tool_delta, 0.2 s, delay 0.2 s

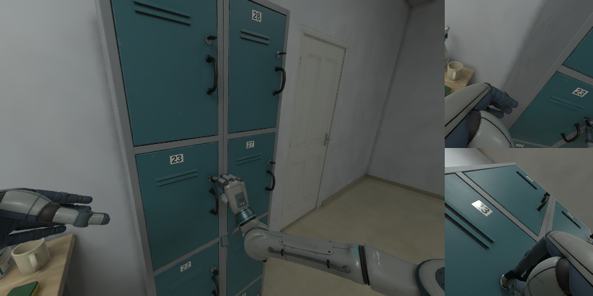R -22 278 522, -57 0 82, -1 -100 -1, 0, tips 16 45 121, 20 58 122, 5 47 121, -12 53 119, -28 55 107. L -212 171 227, 66 50 56, 73 -24 -65, 93, tips 15 10 122, 21 -103 119, 4 -105 123, -13 -106 119, -28 -102 98. Camera 1489, 0 29 96, 100 0 0

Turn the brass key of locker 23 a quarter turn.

R500505499500500456500t505535476i500482493m500492496r500500500l500500500 L499501499500500500500
